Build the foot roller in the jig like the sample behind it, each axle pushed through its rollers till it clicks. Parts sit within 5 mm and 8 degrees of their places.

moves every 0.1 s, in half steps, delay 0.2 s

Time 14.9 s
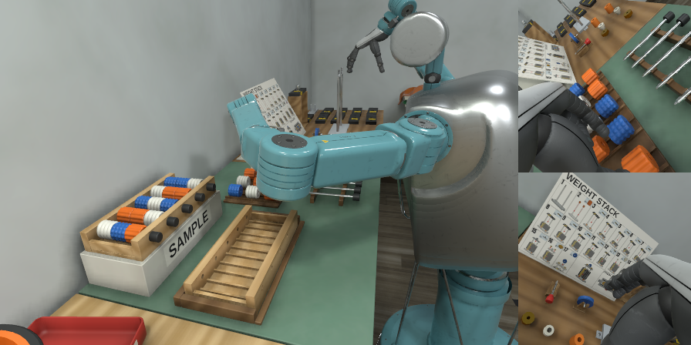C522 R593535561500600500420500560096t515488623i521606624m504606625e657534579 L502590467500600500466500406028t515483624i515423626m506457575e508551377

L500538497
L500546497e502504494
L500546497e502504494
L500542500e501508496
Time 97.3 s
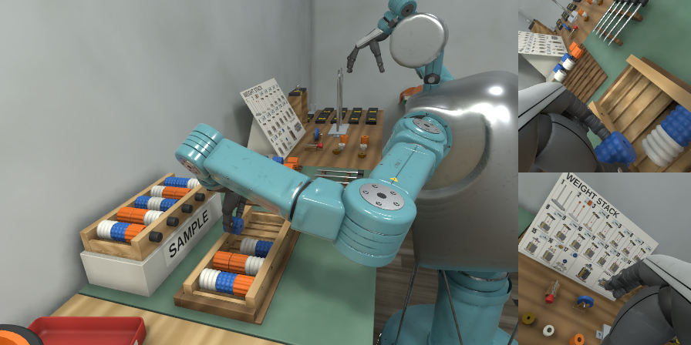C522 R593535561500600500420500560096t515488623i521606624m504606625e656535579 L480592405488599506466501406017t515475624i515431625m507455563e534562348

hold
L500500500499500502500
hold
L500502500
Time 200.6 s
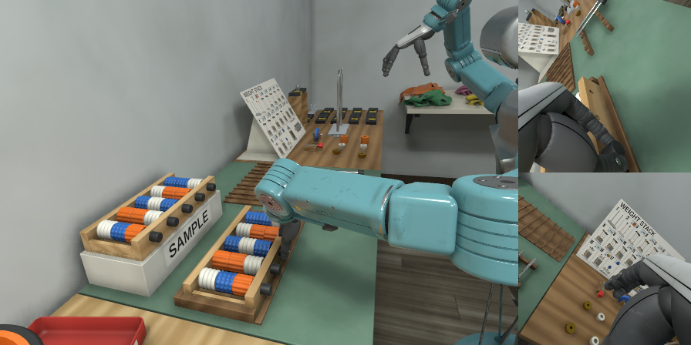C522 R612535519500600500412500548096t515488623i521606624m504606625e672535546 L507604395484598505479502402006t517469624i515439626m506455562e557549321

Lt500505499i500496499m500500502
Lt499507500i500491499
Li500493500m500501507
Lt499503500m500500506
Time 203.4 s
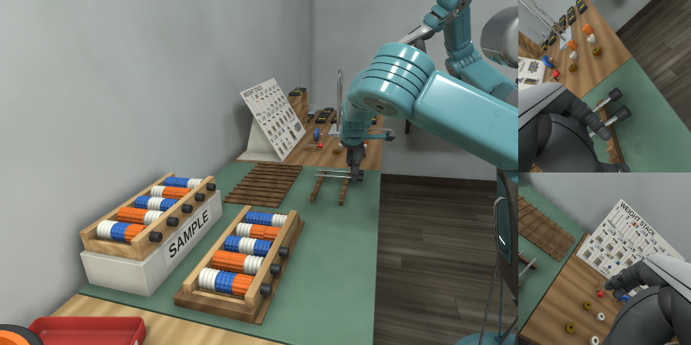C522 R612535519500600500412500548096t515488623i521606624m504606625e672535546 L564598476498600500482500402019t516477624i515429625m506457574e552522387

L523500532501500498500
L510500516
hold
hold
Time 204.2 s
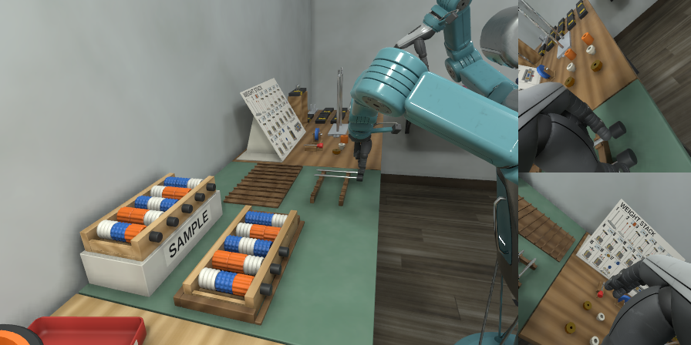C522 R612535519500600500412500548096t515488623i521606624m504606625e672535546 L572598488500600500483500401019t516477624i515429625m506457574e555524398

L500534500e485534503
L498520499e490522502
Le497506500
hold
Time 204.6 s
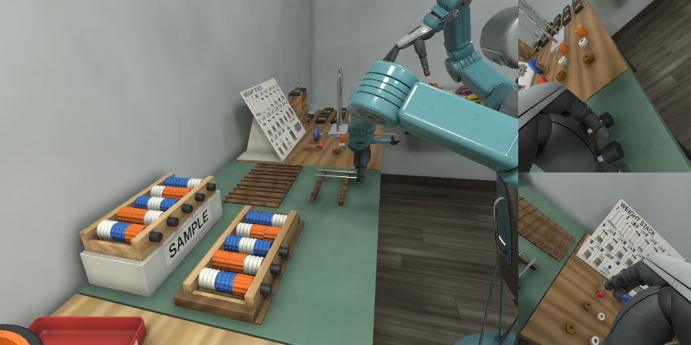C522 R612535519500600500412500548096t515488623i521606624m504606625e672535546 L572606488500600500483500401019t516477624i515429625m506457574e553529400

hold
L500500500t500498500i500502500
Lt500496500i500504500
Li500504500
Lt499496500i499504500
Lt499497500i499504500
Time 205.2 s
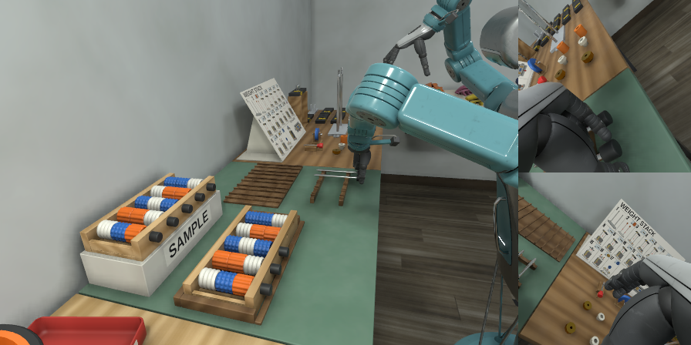C522 R612535519500600500412500548096t515488623i521606624m504606625e672535546 L572607488500600500483500401017t516476624i516430625m506457574e553530399

Lt500497500i500505500
Lt500496500i501505500
Li501505500
Lt500501500i500501500
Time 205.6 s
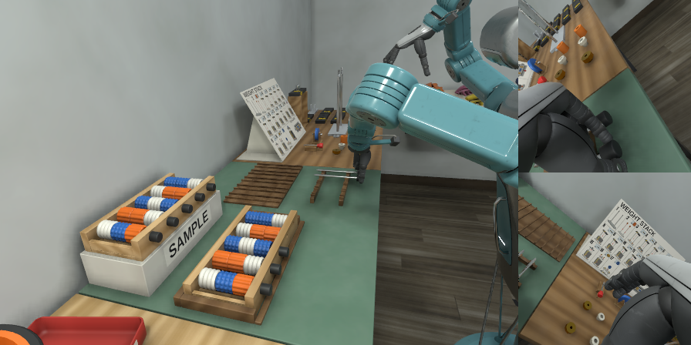C522 R612535519500600500412500548096t515488623i521606624m504606625e672535546 L572607488500600500483500401010t515471624i515436625m506457574e553530400

Lt501494498i501508497m500500499
Lt501486496i502514495m500500497
Lt502481494i503519493
L500496500m500500497
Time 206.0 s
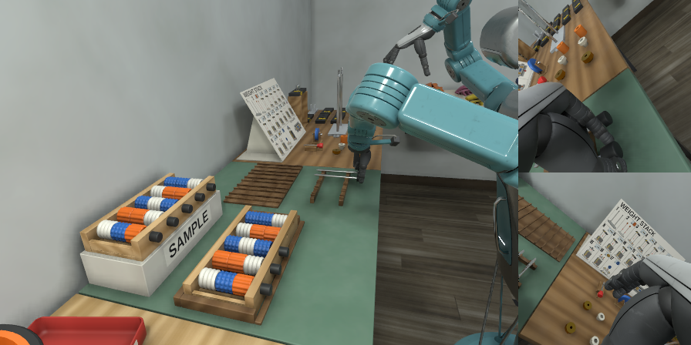C522 R612535519500600500412500548096t515488623i521606624m504606625e672535546 L572606488500600500483500401007t515470624i516438626m506457574e553530400

L501476498t502482494m500500497
L499454492m500500497
L494456461m500500497
L487470426502500501500
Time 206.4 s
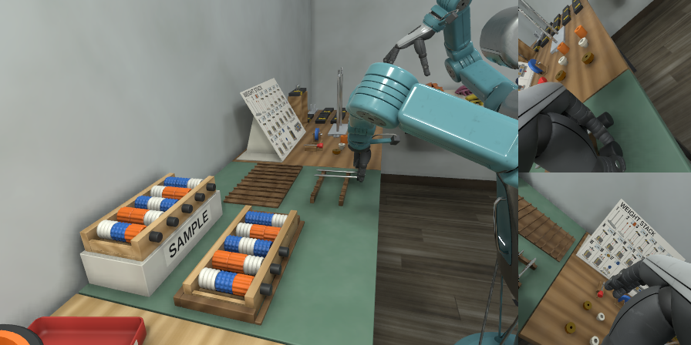C522 R612535519500600500412500548096t515488623i521606624m504606625e672535546 L572605488500600500483500401005t515468624i516439625m507456570e553529399

L482486404m500500497e485472409
L481496395500502503500e488478400
L482500391m500500497e488492393
L481502389499502502500e492502389
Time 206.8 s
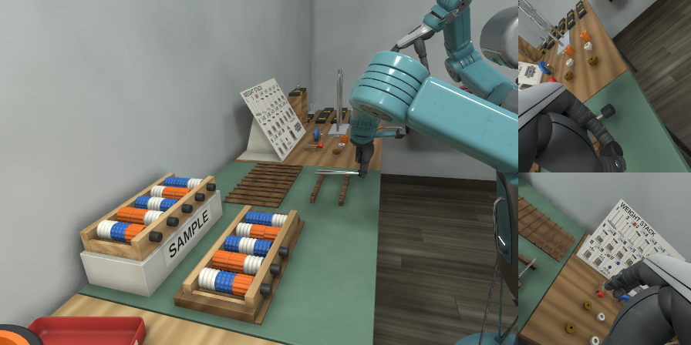C522 R612535518500600500412500548096t515488623i521606624m504606625e672535546 L569598474500600501483501401005t515468624i516439625m507456567e551524384

L479504388499502502500m500499498
L482502388500502503500e500536374
L479502388500502503500
L477506391499504502500e518560374
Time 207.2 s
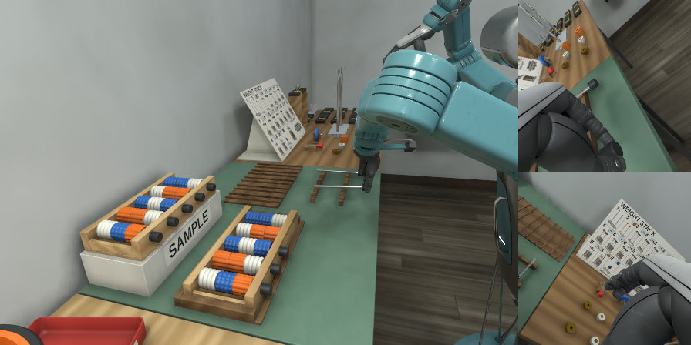C522 R612535519500600500412500548096t515488623i521606624m504606625e672535546 L565598450498600501482501402005t516468624i516439625m507456564e549524360

L474508391e530572378
L468510392
L463512392
L465514397
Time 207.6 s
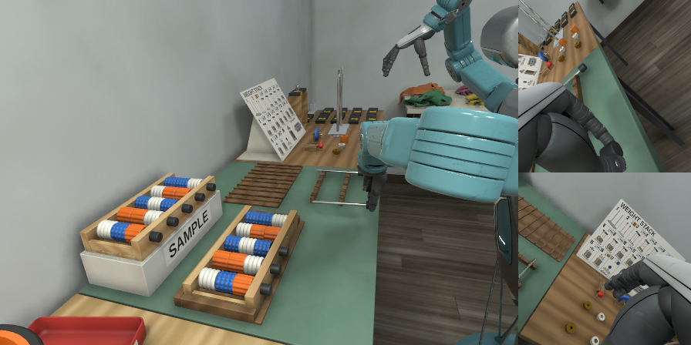C522 R612535519500600500412500548096t515488623i521606624m504606625e672535546 L561599427496600502480502402006t516468624i516439625m507455564e553537332

L465514405
L468512418
L474508438
L481506458
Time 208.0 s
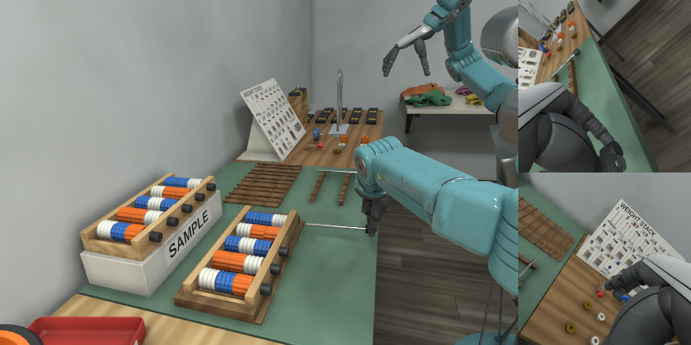C522 R612535519500600500412500548096t515488623i521606624m504606625e672535546 L554601407496600502480502402006t516468624i516439625m507455564e566552312

L491504479
hold
L498500499499500502500
hold
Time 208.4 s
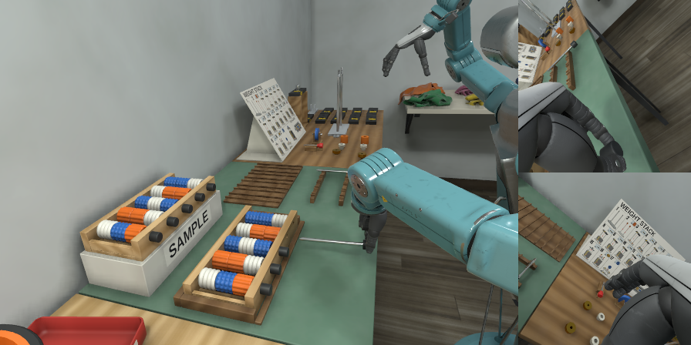C522 R612535519500600500412500548096t515488623i521606624m504606625e672535546 L550603395497600502480501402006t516468624i516439625m507455564e572557306

L497498500
L486498507
L477498512
L473498514
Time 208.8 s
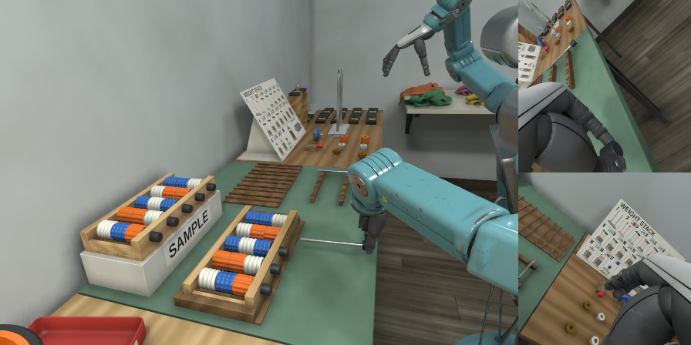C522 R612535519500600500412500548096t515488623i521606624m504606625e672535546 L549603395496600501480500402006t516468624i516439625m507455564e572557306

L474500512
L475500511
L478500507
L486500504
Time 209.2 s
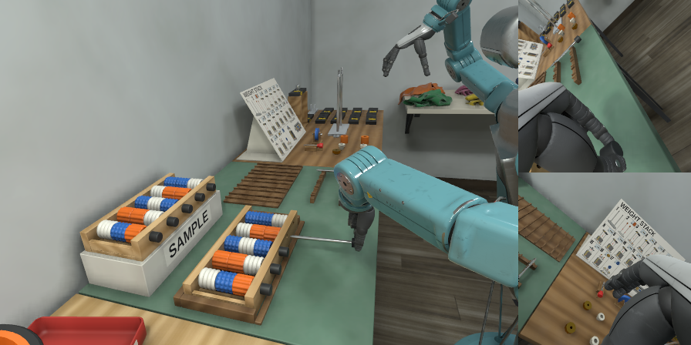C522 R612535519500600500412500548096t515488623i521606624m504606625e672535546 L544603397496600501480500402006t516468624i516439625m507455564e568554309

L496500502
hold
hold
L496502502502500504500
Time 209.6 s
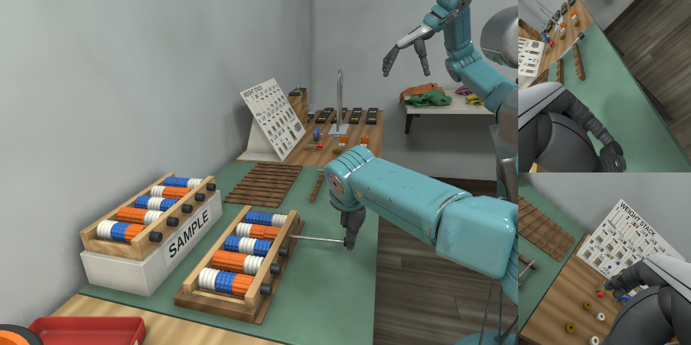C522 R612535519500600500412500548096t515488623i521606624m504606625e672535546 L541603398496600501480500402006t516468624i516439625m507455564e566553311

L493502502504500508500
L490502502504500511500
L489502504504500511500
L486504504504500511500
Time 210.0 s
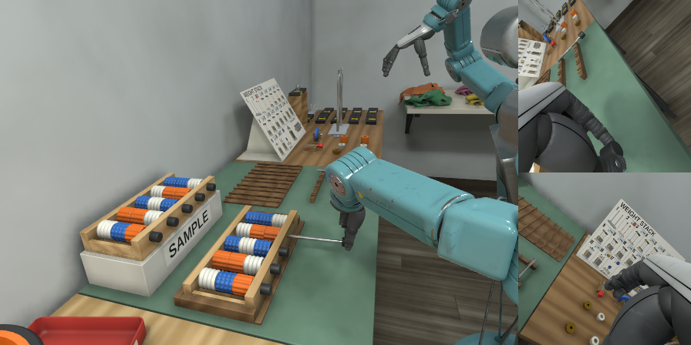C522 R612535519500600500412500548096t515488623i521606624m504606625e672535546 L540603399492600503480501402006t516468624i516439625m507455564e567553311

L482504506505500510500
L474502509502500507500
L464502511
L456500515500498503500
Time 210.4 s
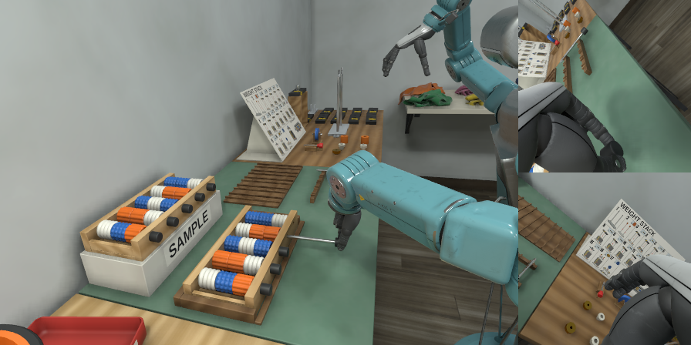C522 R612535519500600500412500548096t515488623i521606624m504606625e672535546 L536604400485599506480503402006t516468624i516439625m507455564e567554310

L450500518
L450500518
L450498518e472480534
L450498518
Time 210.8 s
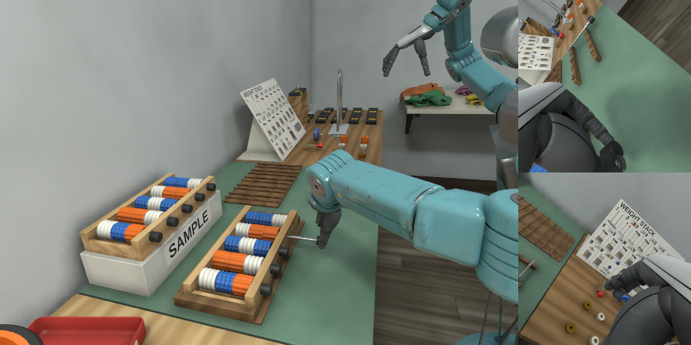C522 R612535519500600500412500548096t515488623i521606624m504606625e672535546 L526604404484599505480502402006t516468624i516439625m507455564e562551315

L452498517
L461500515
L470500511
L474500509
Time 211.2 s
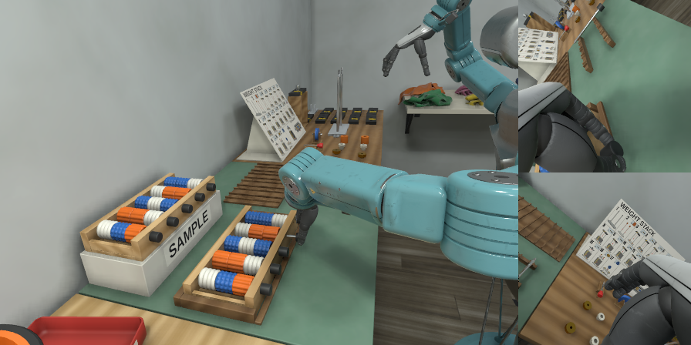C522 R612535519500600500412500548096t515488623i521606624m504606625e672535546 L516604407484599505480502402006t516468624i516439625m507455564e556548323

L477500509502500501500
L485498506
hold
hold
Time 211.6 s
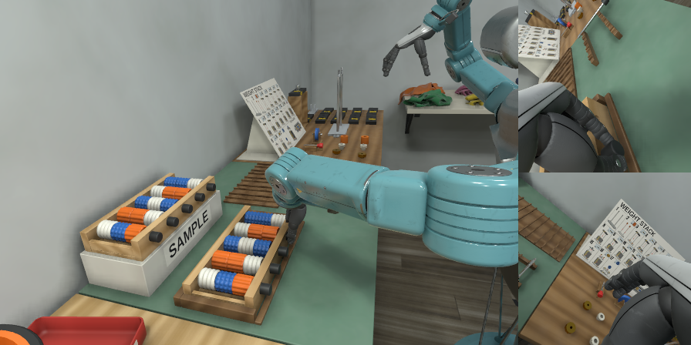C522 R612534518500600500412500548096t515488623i521606624m504606625e672535546 L511604409484599506480502402006t517468624i516440625m507455564e553548327

L487498502t500477491i504522491
L481498504t502465483i507534482
L478498507t502459478i506539476
L475498508i504540476
L468498510t503459477i506539475m500500499
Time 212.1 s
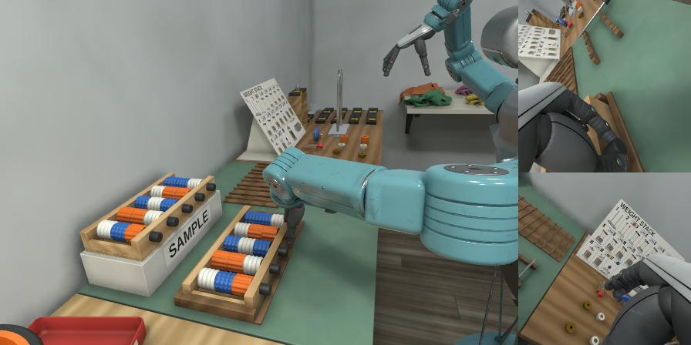C522 R612534518500600500412500548096t515488623i521606624m504606625e672535546 L510604409484599506480502402005t519468624i520440625m507455564e552548328

L464498511
L464498509
L468498507
L480498502e504492495
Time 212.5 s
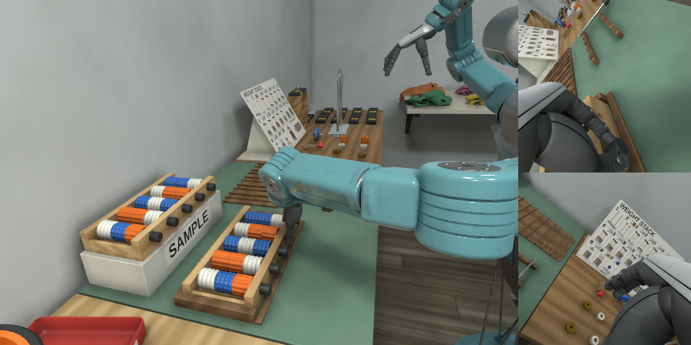C522 R613534518500600500412500548096t515488623i521606624m504606625e672535546 L510604410486599505479502402005t520469624i518441625m507455563e551548330

L494498498
L505498494
L514498493
L512498495
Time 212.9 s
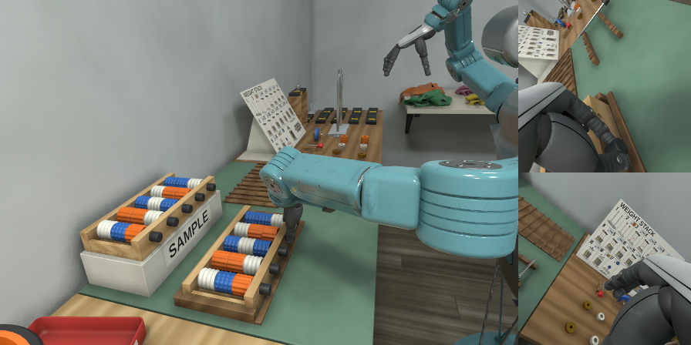C522 R613534519500600500412500548096t515488623i521606624m504606625e672535546 L510604410485599505479502402005t519468624i518441625m507455563e552547329

L508498496
hold
hold
Lt505468486i506532484
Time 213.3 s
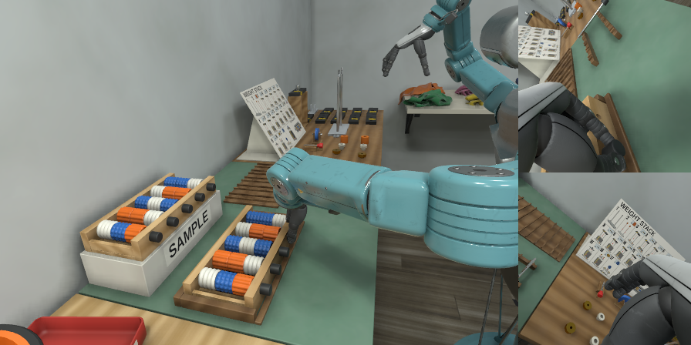C522 R612535519500600500412500548096t515488623i521606624m504606625e672535546 L512604409483598506480503402005t516468623i516440625m507455563e553548327

Lt501488497i501512496
L503498497498500499500t500501500i501500500
Lt500501500i501499500
L501500498t501502499i501499499
Lt501502499i500499499
Lt501506500i500496500m500500502
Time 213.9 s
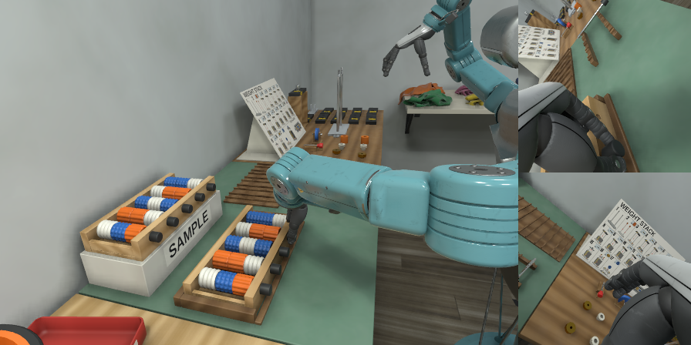C522 R612535519500600500412500548096t515488623i521606624m504606625e672535546 L512604409484599506480502402007t515469624i516438626m507455563e554548327

Lt499507501i499492500m500501506
hold
Li499497500m500500506
L500496500m499500506
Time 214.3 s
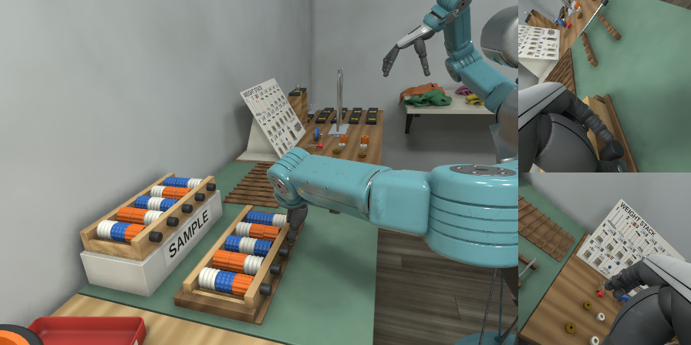C522 R612535519500600500412500548096t515488623i521606624m504606625e672535546 L512604409484599505480502402015t516474624i516433625m507456565e554548326

L504476501
L511458509
L530462539500500497500m500500502
L551480570e484470534
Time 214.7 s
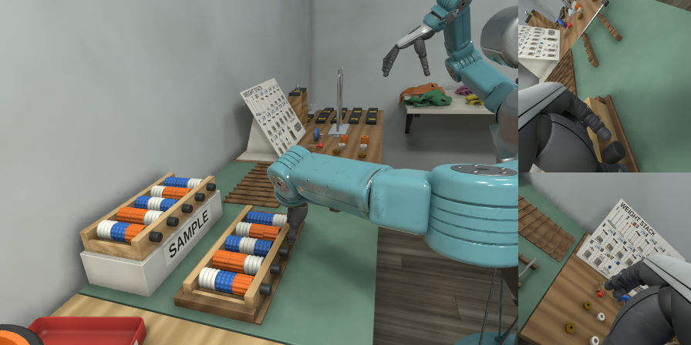C522 R612535519500600500412500548096t515488623i521606624m504606625e672535546 L512603409484599505480502402019t515477624i515429625m506456572e554547326

L561492586498498496500
L563498590498498496500
L563502590500500494500e475472563
L563502590500500494500e480468573
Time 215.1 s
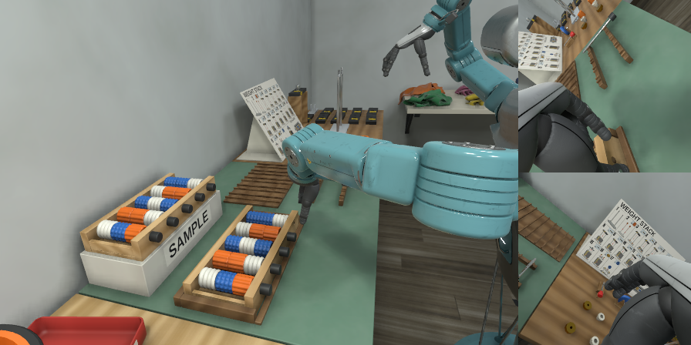C522 R612535519500600500412500548096t515488623i521606624m504606625e672534546 L522597421486599505481502402019t515477624i515429625m506457574e551541332

L564500591500498494500e484464581
L564502591498498496500e489464585
L564500591498500496500e493468589
L563500590501500496500e498474592
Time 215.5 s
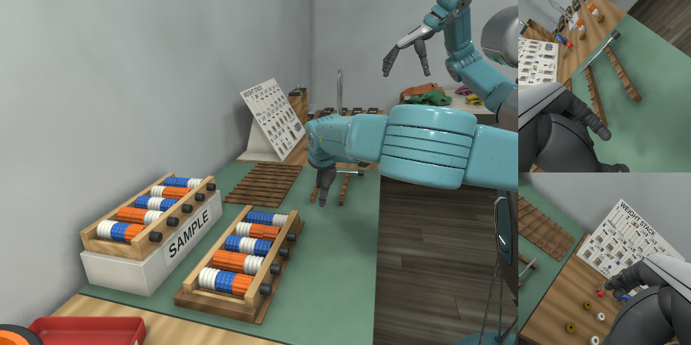C522 R612535519500600500412500548096t515488623i521606624m504606625e672535546 L534597439489599503481501402019t515477624i515429625m506457574e547534348

L561502591501498496500e504478595
L561502591500498494500e511478598
L564502591e518480596
L564500591501500496500e524486596
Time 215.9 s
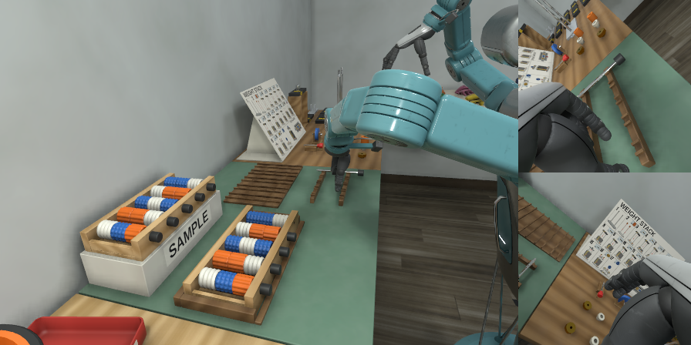C522 R612534519500600500412500548096t515488623i521606624m504606625e672534546 L548597458492600502482501402019t515477624i515429625m506457574e547528368

L563500590500498494500
L561502589500498494500
L556502582500500497500
L550500571500500497500e533506570
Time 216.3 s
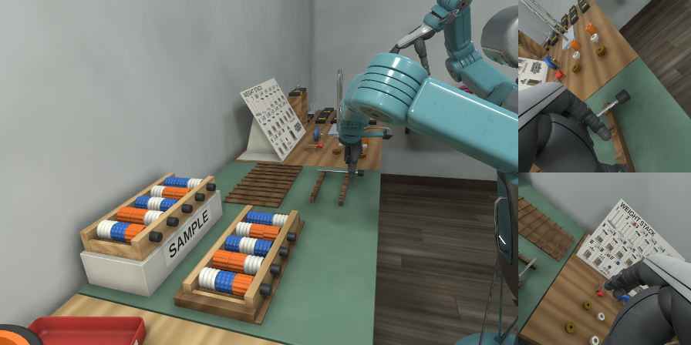C522 R612535519500600500412500548096t515488623i521606624m504606625e672535546 L563598481497600501483500401019t515477624i515429625m506457574e551525390

L537500552
L523500535501500498500
L511500518
hold
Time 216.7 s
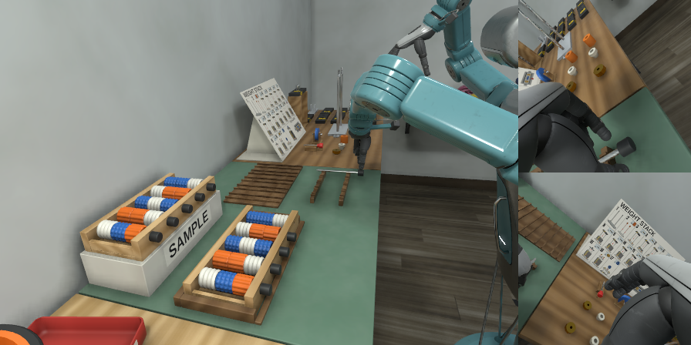C522 R612535519500600500412500548096t515488623i521606624m504606625e672535546 L573598495499600500484499401019t515477624i515429625m506457574e558527405

hold
hold
hold
L498520499
L498538499
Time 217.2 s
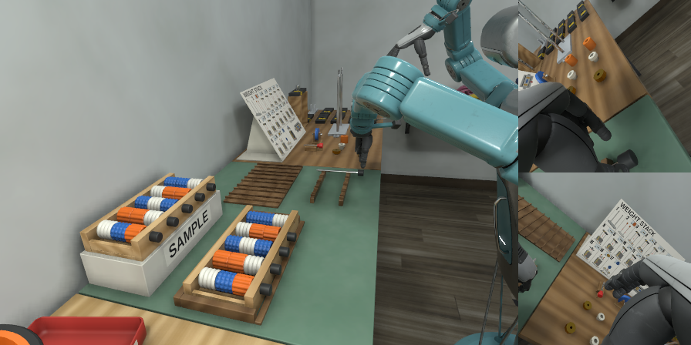C522 R612535519500600500412500548096t515488623i521606624m504606625e672535546 L576598498500600500484500401019t515477624i515429625m506457574e559528407

L498542499498500499500
L500536500
L500522500
hold
